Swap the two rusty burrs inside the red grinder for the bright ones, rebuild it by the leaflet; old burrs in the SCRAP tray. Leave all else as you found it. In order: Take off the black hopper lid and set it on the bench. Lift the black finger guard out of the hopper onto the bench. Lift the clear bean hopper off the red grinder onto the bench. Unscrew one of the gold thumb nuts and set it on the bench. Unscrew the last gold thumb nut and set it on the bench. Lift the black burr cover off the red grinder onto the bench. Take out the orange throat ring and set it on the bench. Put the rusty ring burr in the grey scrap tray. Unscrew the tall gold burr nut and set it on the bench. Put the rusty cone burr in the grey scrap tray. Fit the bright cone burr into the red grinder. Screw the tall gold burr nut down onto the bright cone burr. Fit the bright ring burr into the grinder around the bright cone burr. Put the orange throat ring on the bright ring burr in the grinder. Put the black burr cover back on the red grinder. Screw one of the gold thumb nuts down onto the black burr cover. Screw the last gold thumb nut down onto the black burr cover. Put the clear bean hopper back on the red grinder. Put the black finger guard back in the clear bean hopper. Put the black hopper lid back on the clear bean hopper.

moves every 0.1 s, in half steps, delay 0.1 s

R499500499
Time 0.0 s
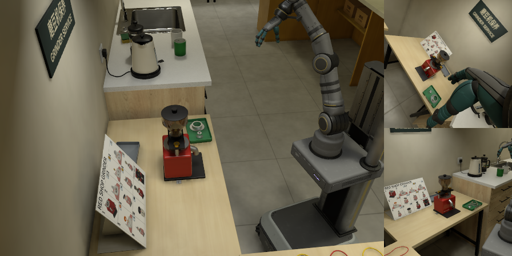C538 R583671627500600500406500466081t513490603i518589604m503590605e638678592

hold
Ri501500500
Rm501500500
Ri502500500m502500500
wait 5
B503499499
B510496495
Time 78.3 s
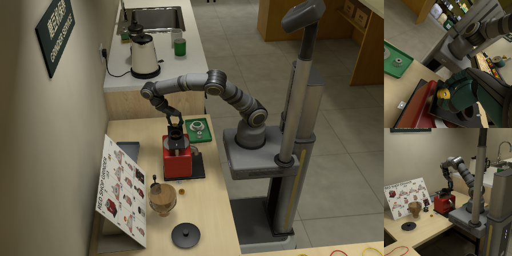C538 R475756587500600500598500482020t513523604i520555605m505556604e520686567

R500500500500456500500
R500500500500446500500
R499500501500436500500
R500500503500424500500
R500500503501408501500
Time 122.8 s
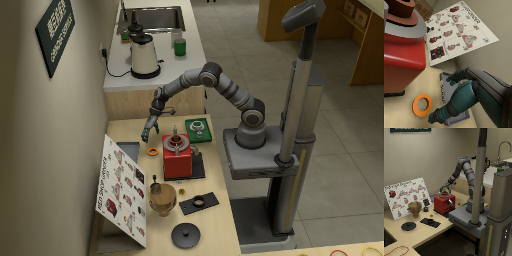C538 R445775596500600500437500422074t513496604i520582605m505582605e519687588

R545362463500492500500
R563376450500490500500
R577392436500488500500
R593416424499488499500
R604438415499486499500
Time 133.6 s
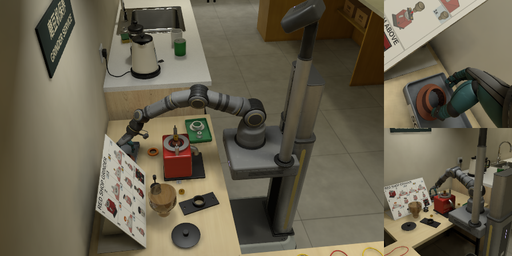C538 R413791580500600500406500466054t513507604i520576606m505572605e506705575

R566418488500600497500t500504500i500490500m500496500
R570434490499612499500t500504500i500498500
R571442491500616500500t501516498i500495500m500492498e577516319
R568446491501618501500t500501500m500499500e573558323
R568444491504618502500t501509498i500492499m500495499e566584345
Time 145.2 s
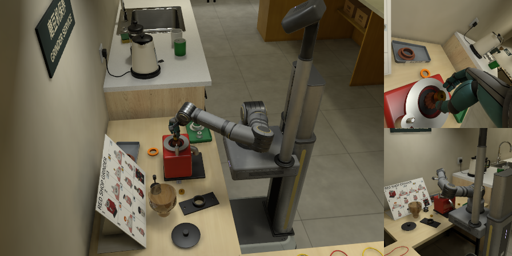C538 R476756570500600500473500596031t513517605i520561605m506561606e557722514

R501500504500652500500e370536528
R500502503500652500500e375498542
R501504501500652500500e383446559
R501506501499652499500e398404576
R501506501499650501500e412386590
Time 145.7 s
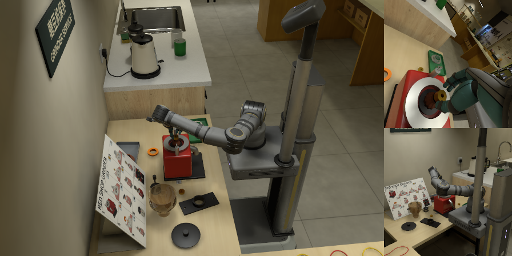C538 R477757570500600500572500569031t513517605i520561605m506561606e533720523

R499508501500644500500e427394598
R499510501500628500500e444414590
R500510500500602500500e462446568
R500508500500564500500e480474537
hold
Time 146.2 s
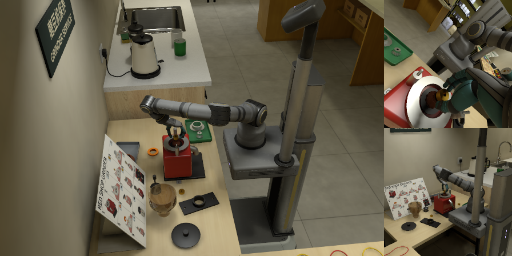C538 R477760570500600500600500492031t513517605i520561605m506561606e521704539

hold
hold
hold
Rt500506500i500496500m500495500
Rt500507500i500495500m500494500
Rt500507500i500495500m500494500
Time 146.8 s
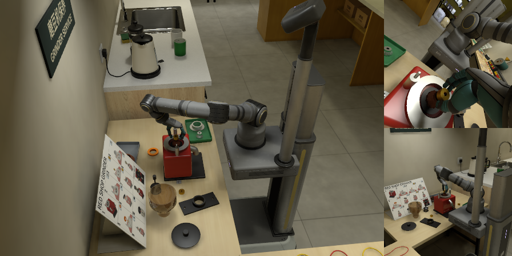C538 R477760570500600500599500488024t513521605i520558605m506558606e521704539

Rt500503500i500495500m500494500
Rt500500499i500495500
Rt500504499i500499500m500498499
Rt501513496i499496498m499495497
Rt502521493i499493497m499492495
R499498501500492500500t502524492i498490497m499490496
R501498501500464500500m500490496
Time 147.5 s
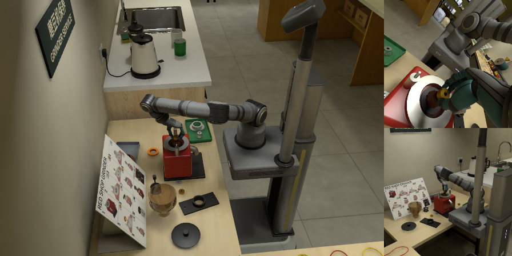C538 R477760570500600500599500488018t513524604i520554605m505554605e521704539

R501498501500430500500
R501498501500392500500
R501498501500368500500
R500498503500352500500
R500498503500346500500e609456462
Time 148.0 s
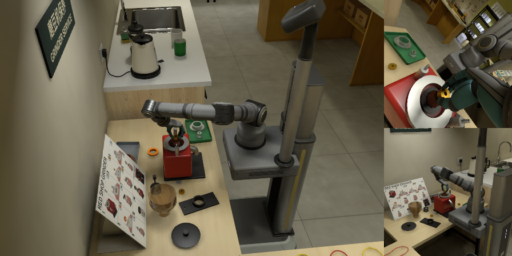C538 R477760570500600500588500547017t513525604i520555605m505554605e531700533

R500498503500344500500
R499498501501344499500
R497498503501344499500
R497498503501346499500
R497498503500346500500
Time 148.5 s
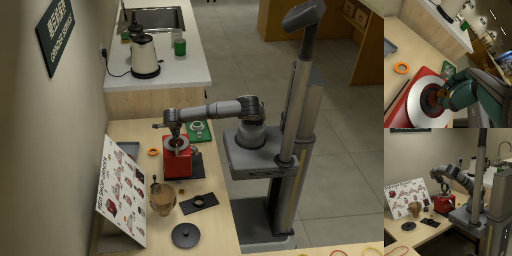C538 R477760570500600500497500600018t513524605i519554605m505554605e556686533

R497496503499346501500
R496496501499348501500
R497498500499356501500
R497500500501386501500
R497500500501418501500e502472593
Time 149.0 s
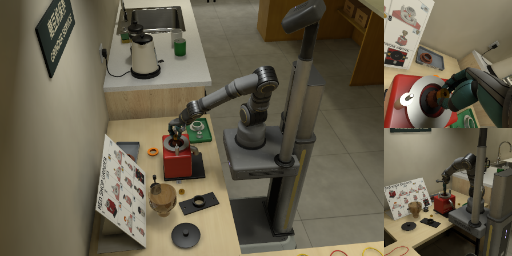C538 R477759570500600499411501546018t513524605i519554605m505554605e568670560

R497498500501442501500
R496498501500452500500
R497500500500454500500
R497500500500454500500t501522492
R497500500500450500500
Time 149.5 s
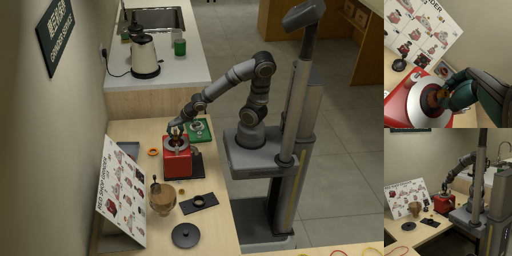C538 R477760570500600500400500505017t513524605i519554605m505554605e567668572

R497498500500442500500
R497498500500434500500
R497498500499430501500
R497498500499426501500
R496500498500402500500
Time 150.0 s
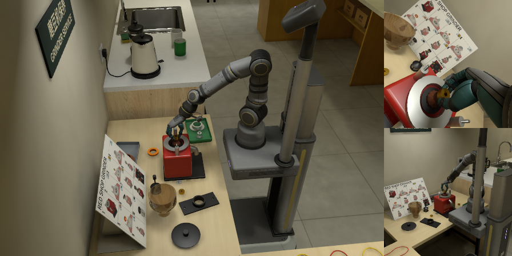C538 R477760570501600500407500463017t512524604i519554605m505554605e562668575

R496500498500376500500e423510588
R497500497500354500500e413528636
R499496499499346501500
R497496500497344503500
R499498501499344501500
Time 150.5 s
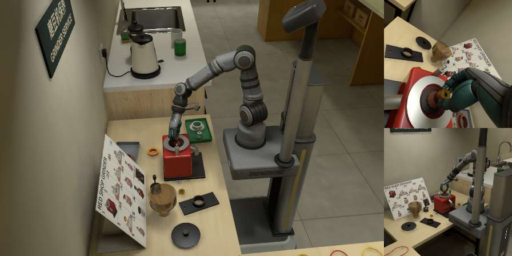C538 R477760570501600500471500404018t511523605i519553605m505553605e546674598

R499498501500344500500e390578564
R499498501503344500500
R499498501503344500500
R499498501501344501500
R499498501501344501500
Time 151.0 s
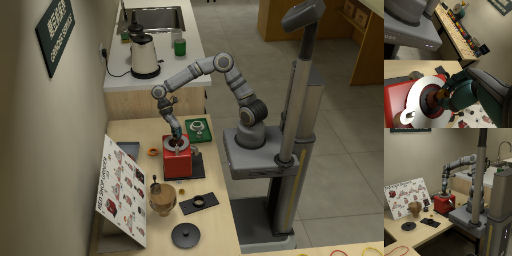C538 R477760570500600499573499431018t512523605i519553605m505553605e525689606

R499498501501348501500
R499498501503364500500e460522460
R499498501503388500500
R499498501503426500500
hold
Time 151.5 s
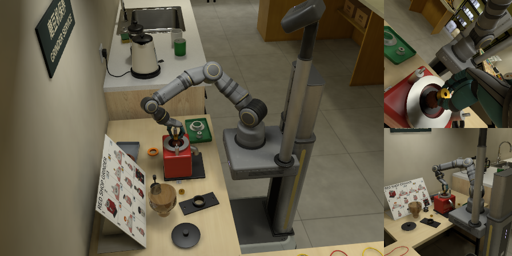C538 R477760570501600499598500521017t512524605i519553605m505553605e517694600

hold
hold
hold
hold
R500498500501502501500t502517495i499493498m500493498
R500496500500512500500t501506498i500498499m500498499
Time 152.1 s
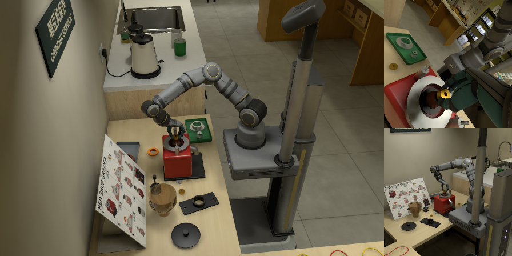C538 R477759570500600500595500531018t512524605i519554605m505554605e517694599

R500490500500552500500t500499500i500501500m500501500
R500484500499596501500t500499500i500501500e519490523
R499480501499632501500t500498500i500502500m500501500e536478532
R500480500500646500500t500498500m500502500e552466536
R499486501499650499500t500494500i500505500m500505500e568458538
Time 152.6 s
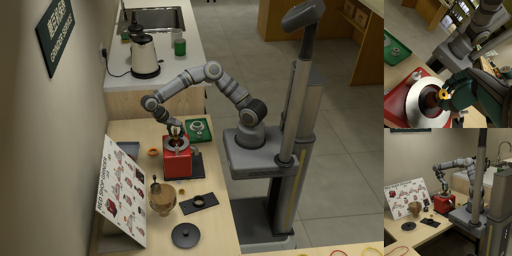C538 R477757570499600500598501479022t511521605i520556605m505556606e521691604

R500492500499652499500t501496500e582448530
R499496501499652499500e596438515
R500498500500652500500
R499498501500650500500e610424463
R499500501499650501500
